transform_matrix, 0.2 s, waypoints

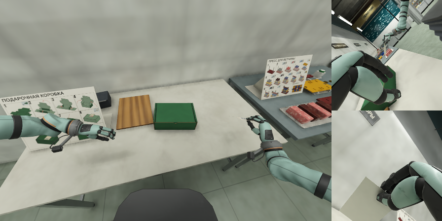R 435 -396 992, 90 9 -43, 44 -7 90, 0, tips 13 34 103, 18 43 104, 4 43 104. L 358 250 963, 4 -49 -87, -8 87 -50, 24, tips 13 -21 105, 18 -57 105, 4 -58 105. Base. Head 0 43. Camera 118 0 1410, 67 0 -74, 0 -100 0
right matrix: -0.047 0.435 0.899 0.435 0.994 -0.071 0.086 -0.396 0.101 0.897 -0.429 0.992; gripper: 0.000; thumb: 0.013 0.034 0.103; index: 0.018 0.043 0.104; middle: 0.004 0.043 0.104
left matrix: -0.996 -0.077 0.041 0.358 -0.087 0.865 -0.494 0.250 0.003 -0.495 -0.869 0.963; gripper: 0.024; thumb: 0.013 -0.021 0.105; index: 0.018 -0.057 0.105; middle: 0.004 -0.058 0.105
base: 0.000 0.000 0.000
head: -0.002 0.749

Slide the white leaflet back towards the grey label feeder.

right matrix: -0.065 0.429 0.901 0.448 0.994 -0.055 0.098 -0.345 0.092 0.901 -0.423 0.994; thumb: 0.013 0.042 0.100; index: 0.017 0.036 0.102; middle: 0.003 0.038 0.102
left matrix: -0.985 -0.157 0.074 0.394 -0.174 0.872 -0.458 0.221 0.007 -0.464 -0.886 0.961; gripper: 0.019; thumb: 0.013 -0.026 0.104; index: 0.018 -0.055 0.105; middle: 0.004 -0.058 0.106
